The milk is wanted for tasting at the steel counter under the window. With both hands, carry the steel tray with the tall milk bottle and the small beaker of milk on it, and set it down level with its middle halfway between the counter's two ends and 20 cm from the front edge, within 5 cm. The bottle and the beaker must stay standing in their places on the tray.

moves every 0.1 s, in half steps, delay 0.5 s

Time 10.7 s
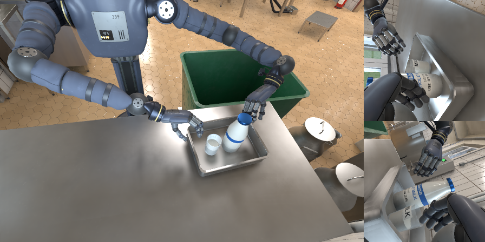C554 R518640337548577459587461529038t515521624i521574625m504573625r488574622l473576609e399586357 L584641359514581443597500524034t515478624i521429625m504429625r488428621l473426609e567608459

R509528484 L500536487t500496500i500505500m500505500r500504500l500505500
R505518491 L500522494t500496500i500505500m500505500r500504500l500505500
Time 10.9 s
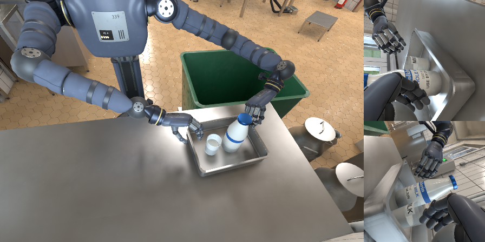C554 R518643334549577459587461529038t515521624i521574625m504573625r488574622l473576609e400586358 L585644355514581443597500524028t515474624i521432625m504432625r488430621l473429609e566611454

R502508494 Lt500496500i500505500m500505500r500504500l500505500
Lt500495500i500505500m500505500r500504500l500505500
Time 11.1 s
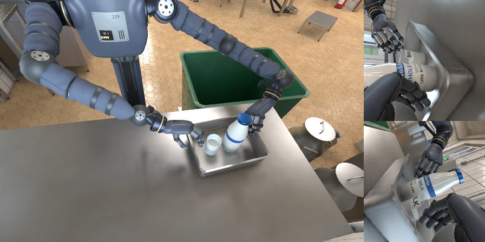C554 R520649331549577459587461529038t515521624i521574625m504573625r488574622l473576609e404589359 L585651350514581443597500524022t515472624i521435625m504435625r488433621l473432609e564615448

Lt500495500i500505500m500505500r500504500l500505500
Lt500495500i500506500m500505500r500504500l500505500
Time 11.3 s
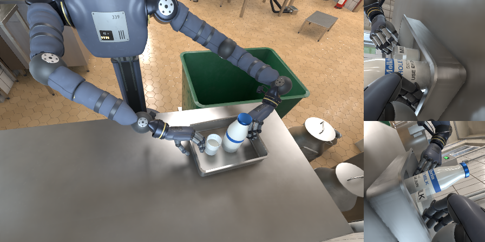C554 R521653328549577459587461529038t515521624i521574625m504573625r488574622l473576609e408591360 L585656348514581443597500525017t515469624i521438625m504438625r488435621l473435609e563617445

Lt500498500m500503500r500505500l500506500
Rt505502500i500499500m500499500r500499500l500499500 Lt500492497i500503498m500501499r500509500l500505500
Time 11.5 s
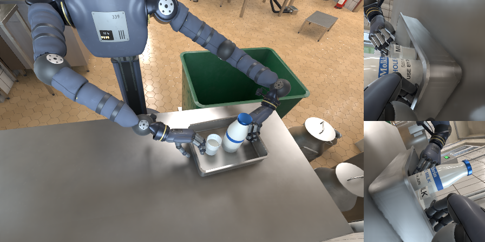C554 R522655327549577459587461529038t515521624i521574625m504573625r488574622l473576609e410593361 L585658347514581443597500525011t515467624i521441625m504441625r488437621l473438609e562618443

R498500499t514508500 Lt502480491i500509495m500504497
Rt514508500 Lt504469484i499515492m501507495
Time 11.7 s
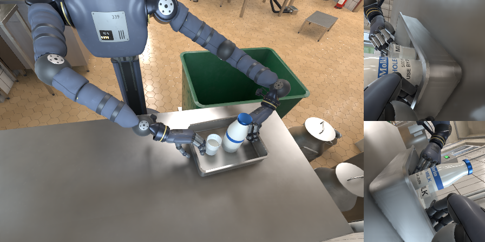C554 R522655327549577459587461529038t515521624i521574625m504573625r488574622l473576609e410593362 L585658347514581443597500525005t515464625i521444626m504444625r488440621l473441609e562618443

Rt513506500 Lt504468483i499516492r501505498l501502499
Rt511502499 Lm501508496r501506497l501503499
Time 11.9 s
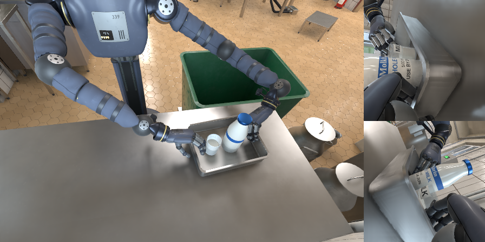C554 R522655327549577459587461529038t515521624i521574625m504573625r488574622l473576609e410593362 L586658347514581443597500525001t515463625i521447626m504447626r488442621l472444609e562618443

Rt510500499 Lt504469484
Rt509500499 Ll501502499
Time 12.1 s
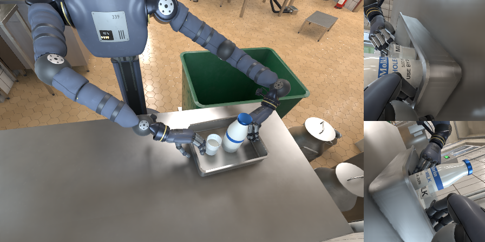C554 R522655327549577459587461529035t520523624i521573625m504573625r488573622l473575609e410593362 L586658347515581443597500525000t515461624i521448625m504447625r487448622l472448609e562618443

Rt508500498
Rt508500498
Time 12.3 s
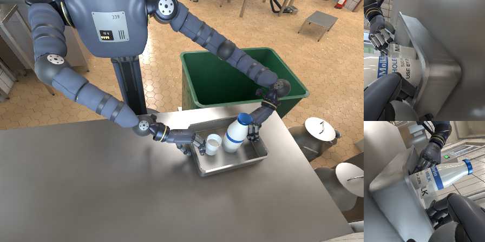C554 R522655327549577459587461529031t528527624i521573625m504573625r488573622l473575609e410593362 L586658347515581443597500525000t516460624i521448625m504448624r487448622l472448610e562618443

Rt507500498
Rt505500499
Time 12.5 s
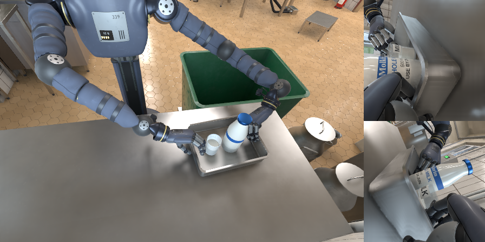C554 R522655327549577459587461529030t535528624i521573625m504573625r488573622l473575609e410593362 L586658347514581443597500524000t515460623i517448624m505448624r487448622l472448609e562618443

hold
hold
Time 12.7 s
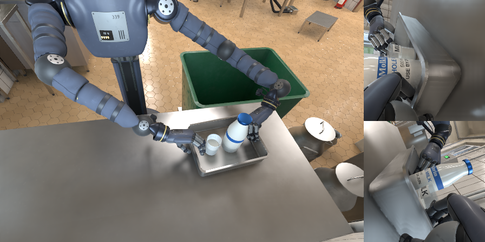C554 R522655327549577459587461529030t540528623i521573625m504572625r488573622l473575609e410593362 L586658347514581443597500524000t515460624i517448624m505448624r487448622l472449609e562618443

hold
hold
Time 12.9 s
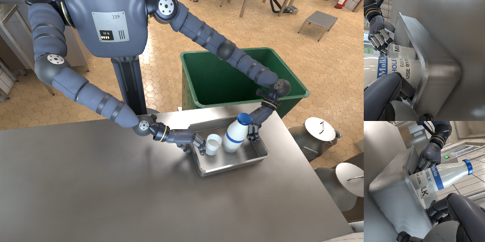C554 R522655327549577459587461529030t545528622i521573625m504572625r488573622l473575609e410593362 L586658347514581443597500524000t515460624i517448624m505448624r487448622l472449609e562618443

R498498501
hold
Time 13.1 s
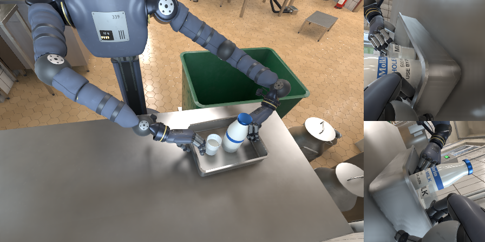C554 R522655327549577459587461529030t549528621i521573625m504572625r488573622l473575609e410593362 L586658347514581443597500524000t515460624i517448624m505448624r487448622l472449609e562618443

Li502516493m500507497r501506497l500501500
hold
Li501515493
Rt498504501i500496500m500496500r500496500 Lt503469484i495511495l500502499
Rt495524496i501493501m499493502r498492501
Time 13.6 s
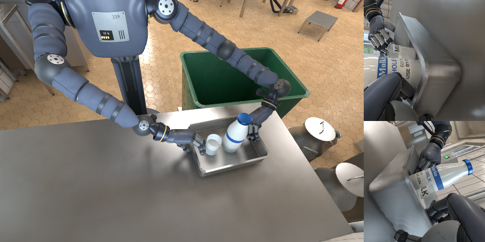C554 R522655327549577459587461529030t549528621i521573625m504572625r488573622l473575609e410593361 L586658347514581443597500524000t515460624i517448624m505448624r487448622l472449609e562618443

Rt495527493i501486497m500487495r499486496
Rt495529489i500486496m500487494r500486496 Li498514493l501502499
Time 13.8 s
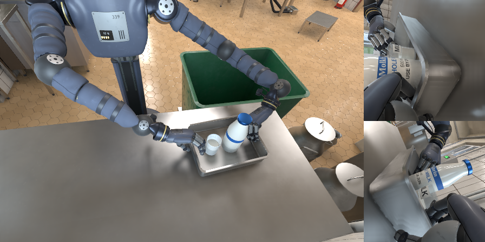C554 R522655327549577459587461529030t549528621i521573625m504572625r488573622l473575609e410593361 L586658347514581443597500524000t515460624i519448624m505448624r487448622l472448609e562618443

Rt494530486i499486496m501487494r502487495
Rt495530484i499487494m501488493r502487495
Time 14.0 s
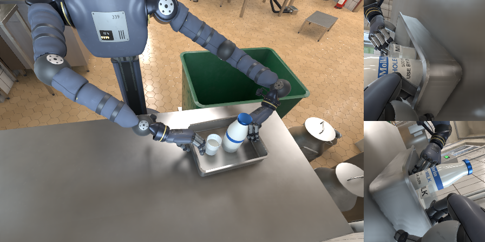C554 R522655327549577459587461529030t549528621i521573625m504572625r488573622l473575609e410593361 L585658347514581443597500524000t516461624i526449625m505448624r487449621l472449609e562618443

R503492503501500498500t494530485i499487494m501488493 Li503515493m500506497r502506497l502502500
R503494503
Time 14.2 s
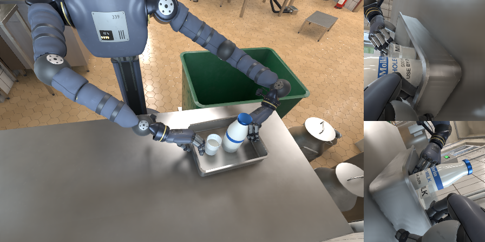C554 R522655327549577459587461529021t547533621i521570626m504569626r487570622l473575609e410593361 L586658347514581443597500524000t515461624i521448625m505448625r487448622l472449609e562618443

Rt493530485r501490496
Ri499489495
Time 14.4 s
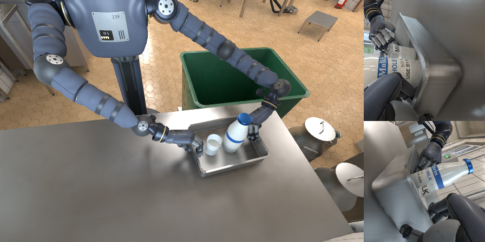C554 R521655326548577459587461529006t546540621i522560623m504561622r486564621l472575609e410593361 L586658347515581443597500524000t515461624i519448624m505448625r487449621l472449609e562618443

hold
hold
